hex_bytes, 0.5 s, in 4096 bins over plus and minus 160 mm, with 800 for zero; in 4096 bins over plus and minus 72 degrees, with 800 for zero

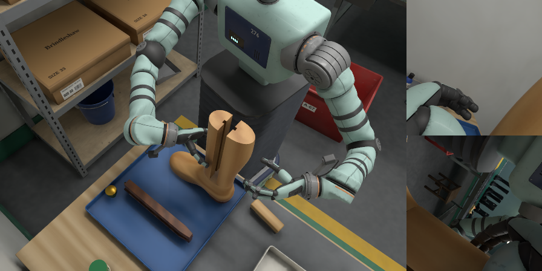R 71 734 419, 75 27 -61, 62 2 78, 63, tips 13 1 105, 18 77 106, 3 77 106. L 167 684 343, -78 7 62, 62 -4 79, 62, tips 13 -2 105, 18 -77 105, 3 -77 105. Camera 934, 5 84 55, 100 -6 0

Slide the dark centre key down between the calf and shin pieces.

80A7E95C47E280B79D2BB8007E38008008217FF80082180080080080080080080039D800800800800800800800800800
